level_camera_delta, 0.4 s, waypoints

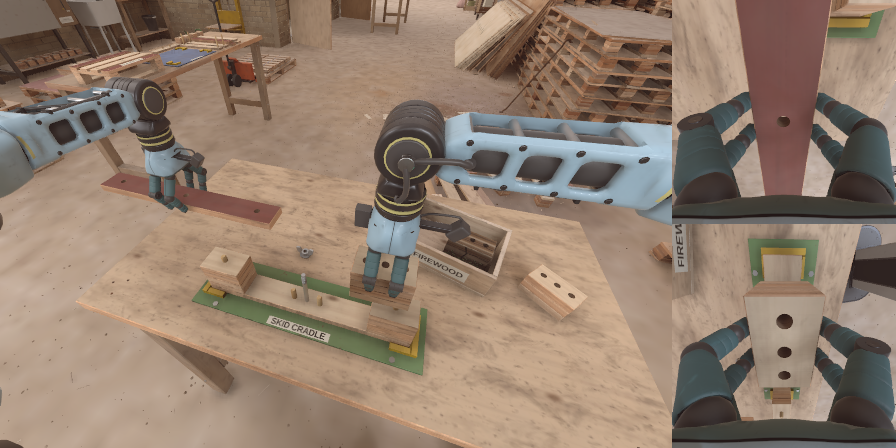R 79 356 252, 1 100 -1, -27 0 -96, 51, tips 19 -33 130, 19 34 131, -19 34 131, -19 -34 131. L -350 398 487, 0 100 0, -30 0 -95, 51, tips 19 33 130, 19 -34 131, -19 -34 131, -19 33 131. Base. Camera 563, 0 71 71, 100 0 0

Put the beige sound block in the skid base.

R359511545501502501485t500522494i500463488m500463487r500537487 L500499500500500500485t500478495i500537487m500537487r500464487 B500500500
